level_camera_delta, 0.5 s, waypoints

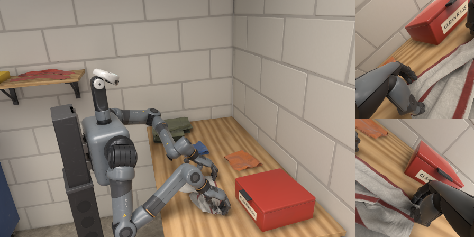R 118 829 984, -1 100 1, 100 1 4, 9, tips 18 41 118, 25 63 122, 6 70 122, -15 72 121. L 97 828 1218, 2 100 -1, -100 2 -7, 60, tips 15 -8 123, 27 -84 125, 6 -84 124, -16 -82 121. Base. Camera 844, -2 37 93, 100 6 0

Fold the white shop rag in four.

R501504500500500500498t499496503i500497501m500494501r501489500 L501507501500500500454t502473498i498519498m500515499r501515500
